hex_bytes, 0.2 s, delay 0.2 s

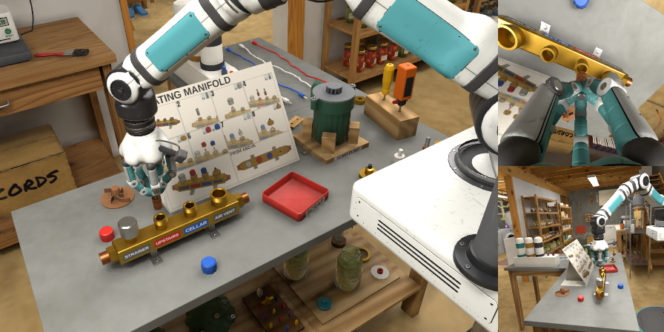R -227 602 756, 1 100 0, -100 1 -3, 6, tips 0 -10 146, 10 -3 146, 7 9 146, -7 9 146, -10 -3 147. Base. Camera 783, -2 59 81, 100 4 0

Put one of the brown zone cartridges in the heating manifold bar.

80280283D7F17F97FFF9E800800800800800800800800800800800800800800800800800800
